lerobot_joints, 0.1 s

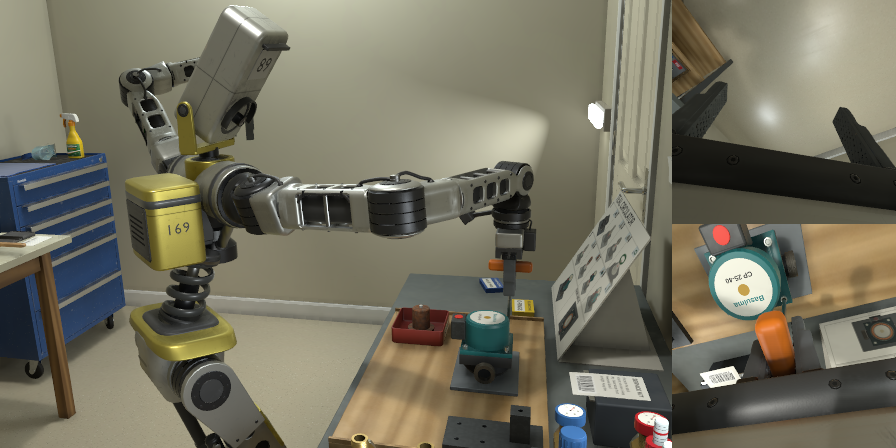R joints 109 74 -108 86 -85 90 -119, 434 -469 174, 0 0 -100, 77 64 0, 17. L joints 12 131 0 93 132 -100 3, 311 448 404, 0 0 -100, 0 100 0, 110. Torso joints 400. Base. Camera -445 -1285 615, 51 82 -25, 85 -53 -4
{"right_j1.pos": 108.7, "right_j2.pos": 73.9, "right_j3.pos": -108.2, "right_j4.pos": 85.5, "right_j5.pos": -85.0, "right_j6.pos": 90.2, "right_j7.pos": -119.0, "right_grip.pos": 16, "left_j1.pos": 11.9, "left_j2.pos": 131.2, "left_j3.pos": 0.3, "left_j4.pos": 93.2, "left_j5.pos": 131.7, "left_j6.pos": -100.0, "left_j7.pos": 2.8, "left_grip.pos": 100, "t1.pos": 399.7, "forward.pos": 0.0, "left.pos": 0.0, "turn_left.pos": 0.0}

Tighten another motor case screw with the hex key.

{"right_j1.pos": 107.4, "right_j2.pos": 74.0, "right_j3.pos": -107.6, "right_j4.pos": 85.6, "right_j5.pos": -85.3, "right_j6.pos": 89.4, "right_j7.pos": -132.0, "right_grip.pos": 0, "left_j1.pos": 11.9, "left_j2.pos": 131.2, "left_j3.pos": 0.3, "left_j4.pos": 93.3, "left_j5.pos": 131.7, "left_j6.pos": -100.0, "left_j7.pos": 2.9, "left_grip.pos": 100, "t1.pos": 399.8, "forward.pos": 0.0, "left.pos": 0.0, "turn_left.pos": 0.0}
